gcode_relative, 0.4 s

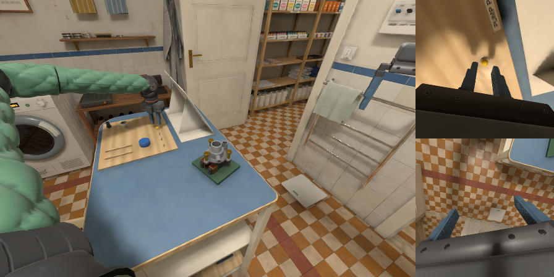R 598 -188 1215, 0 0 -100, 24 97 0, 110. L 731 650 906, 0 0 -100, 24 -97 0, 28. Base. Head 26 36. Camera 140 41 1371, 73 35 -59, 44 -90 0

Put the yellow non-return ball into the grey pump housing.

T2 G91 G1 X0.2 Y-0.2 Z-22.7
